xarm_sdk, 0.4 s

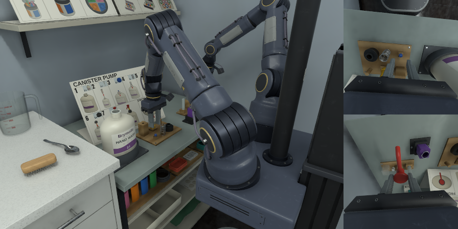R 482 -372 164, 32 -2 -95, 7 100 0, 36. L 499 -24 89, 0 0 -100, 5 100 0, 30. Base. Camera -151 708 599, 54 -72 -43, -80 -60 -2
right.set_servo_cartesian([481.8, -372.4, 163.6, -179.8, 18.9, 176.3])
right.set_gripper_position(281)
left.set_servo_cartesian([498.5, -24.1, 89.5, -180.0, 0.0, 177.1])
left.set_gripper_position(233)
base.move(0.0, 0.0, 0.0)

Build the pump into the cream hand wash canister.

right.set_servo_cartesian([481.5, -372.3, 163.8, -179.8, 18.9, 176.3])
right.set_gripper_position(2)
left.set_servo_cartesian([498.6, -24.4, 67.7, -179.7, 0.2, 177.0])
base.move(0.1, -0.2, 0.0)
